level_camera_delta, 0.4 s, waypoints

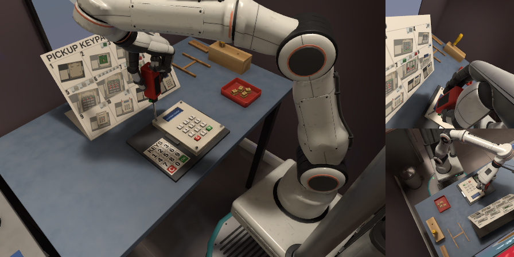R -128 481 658, -2 100 0, 63 1 78, 35, tips 17 36 176, 34 91 178, 10 95 178, -14 61 80, -31 59 72. Base. Camera 1542, 1 73 69, 100 -1 0

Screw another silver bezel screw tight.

R499496499500477500485t517540486i496482494m499479492r500500500l501500501 B500500500
